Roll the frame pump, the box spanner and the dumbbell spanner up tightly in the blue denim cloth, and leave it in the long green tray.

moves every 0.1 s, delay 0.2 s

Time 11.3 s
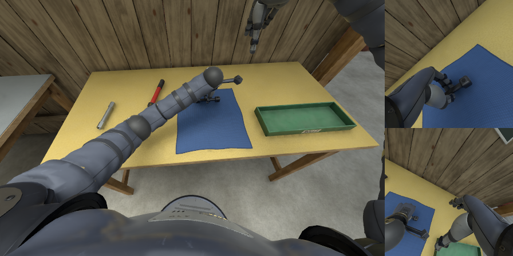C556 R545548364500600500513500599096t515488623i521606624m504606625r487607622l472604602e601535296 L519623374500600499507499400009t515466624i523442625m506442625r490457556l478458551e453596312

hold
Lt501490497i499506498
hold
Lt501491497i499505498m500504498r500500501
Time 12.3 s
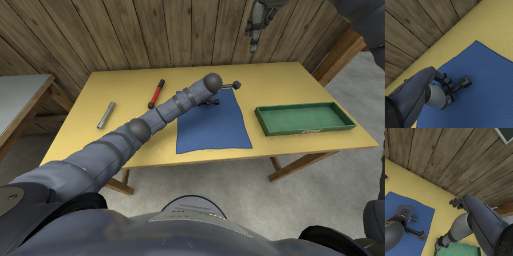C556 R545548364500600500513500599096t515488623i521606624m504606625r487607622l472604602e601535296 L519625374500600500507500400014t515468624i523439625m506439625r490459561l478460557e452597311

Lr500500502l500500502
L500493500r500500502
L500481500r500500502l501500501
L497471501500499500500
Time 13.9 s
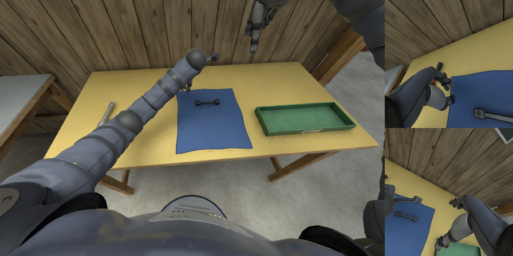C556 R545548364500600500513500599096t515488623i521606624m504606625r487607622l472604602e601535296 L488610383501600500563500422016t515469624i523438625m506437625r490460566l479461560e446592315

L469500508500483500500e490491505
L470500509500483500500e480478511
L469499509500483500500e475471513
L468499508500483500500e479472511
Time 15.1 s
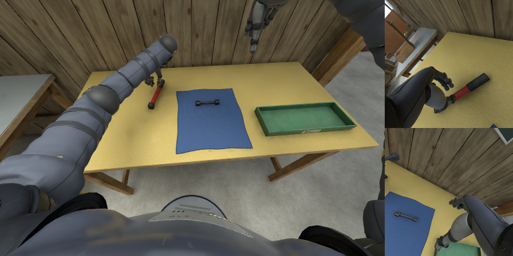C556 R545548364500600500513500599096t515488623i521606624m504606625r487607622l472604602e601535296 L451610393500600499599500483016t515469624i523438625m506437625r490460566l479461560e432572322

hold
hold
L501509499t500509500i500491500m500491500
L502518498
L502525498
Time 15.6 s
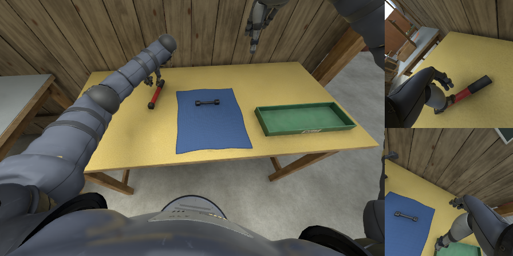C556 R545548364500600500513500599096t515488623i521606624m504606625r487607622l472604602e601535296 L451610393500600500599500483017t515469624i523437625m506437625r490460566l479461560e432573322

L502528499
L501525500i500499500
L500519500
L500510499
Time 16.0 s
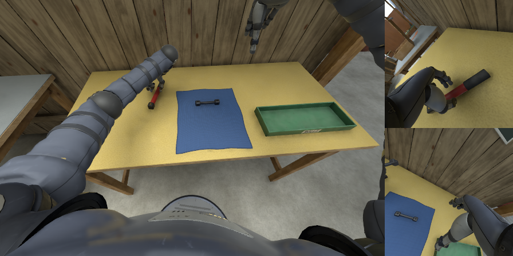C556 R545548364500600500513500599096t515488623i521606624m504606625r487607622l472604602e601535296 L452622392500600499599500483034t515478624i523429625m506428625r490460566l479461560e434579320

hold
hold
hold
Lt500497500i500504500m500504500
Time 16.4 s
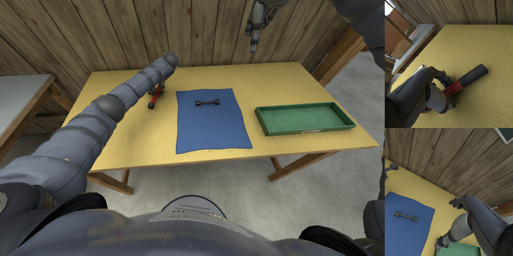C556 R545548364500600500513500599096t515488623i521606624m504606625r487607622l472604602e601535296 L452625392500600500599500483035t515478624i524428625m506428625r490460566l479461560e434580320

Lt500493500i500508500m500507500
Lt501496500i500502500m500502500r500500499l500500499
Lt501492499i500503499m500503499r500500497l500500497
Lt501491498i499503499m500503498
Lr500500497l501500497
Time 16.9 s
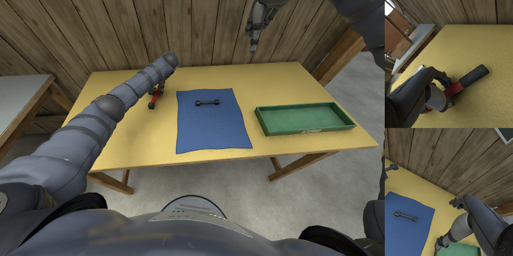C556 R545548364500600500513500599096t515488623i521606624m504606625r487607622l472604602e601535296 L452625392500600499599500483026t515473624i524433625m506433625r490460565l479461559e434580320

Lt501492498i499505499m500505499r500500497
Li500505499r500500497l501499498
L500500500t500492498r500500497l500500498
Lt500491498i500505499r500500497l500500498
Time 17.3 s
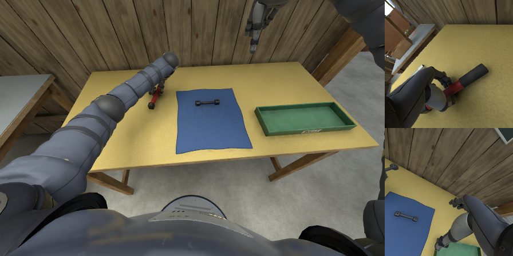C556 R545548364500600500513500599096t515488623i521606624m504606625r487607622l472604602e601535296 L452625392500600499599500483023t515471624i523433625m506433625r490460561l479460556e434580320

Ll500500498
hold
L500498500r500499498l500499498
L500488500
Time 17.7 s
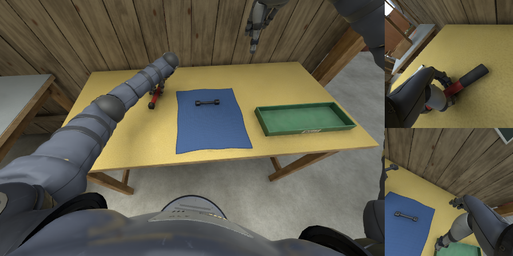C556 R545548364500600500513500599096t515488623i521606624m504606625r487607622l472604602e601535296 L452625392500600499599500483023t515471624i524434625m506434625r490460558l479460553e434580320

L501476500
L509469496500505500500t501491498m500505498r499498499l500499499
L518469492500510500500e492490501
L525481489500514499500e494495501
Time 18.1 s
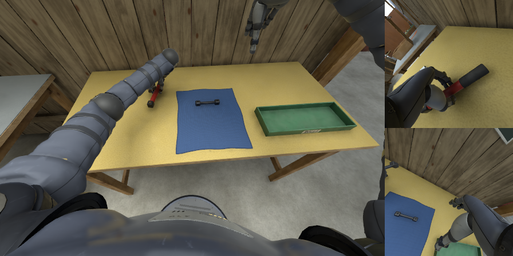C556 R545548364500600500513500599096t515488623i521606624m504606625r487607622l472604602e601535296 L453619392500600500598500482023t515471624i524434625m506433625r491459557l478459551e433577321

L528494488500516500500e497502499
L530500488500517500500e499505498
L531500488500517500500
L531499487500517500500
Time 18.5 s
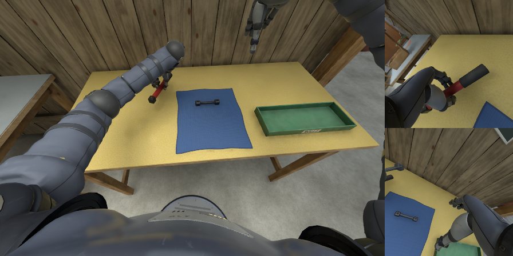C556 R545548364500600500513500599096t515488623i521606624m504606625r487607622l472604602e601535296 L464612387500600500592500461023t515472624i524434625m507434625r490458556l478458551e431577321

L531499486500517499500
L530499487500517499500
L530499488500518500500
L530499487499518500500
